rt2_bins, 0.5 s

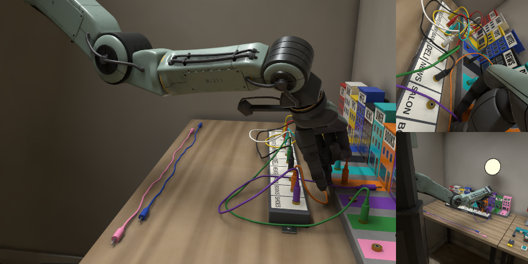R 549 -553 42, 12 -24 -96, 88 47 0, 9, tips 19 36 149, 21 75 150, 8 53 90, -13 49 80. Base. Camera 12 -1022 330, 46 84 -28, 88 -48 -1

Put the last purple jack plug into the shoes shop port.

0 129 128 124 128 128 128 251 128 133 128 129 124 128 128 128 128 128 128 128 128 128 128
